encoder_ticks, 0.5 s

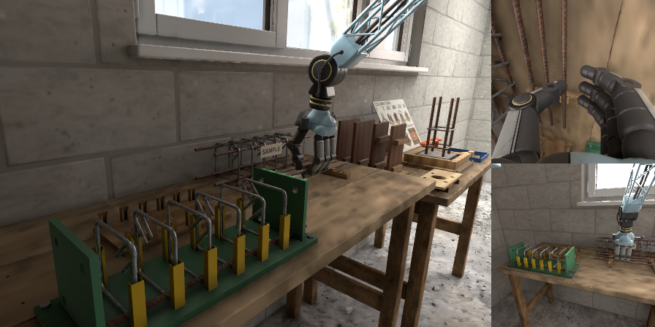R joints 80 90 46 83 96 -36 9, 562 -536 61, 17 -2 -98, -98 14 -17, 19, tips 0 -23 176, 30 20 178, 0 20 178, -30 20 178. Torso joints 829. Camera 132 344 318, 58 -78 -25, -80 -60 2
2956,3070,2568,2987,3136,1635,2150,19,0,-23,176,30,20,178,0,20,178,-30,20,178,829

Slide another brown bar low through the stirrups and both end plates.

2948,3111,2604,2880,3186,1600,2044,20,0,-22,176,30,20,178,0,20,178,-30,20,178,830
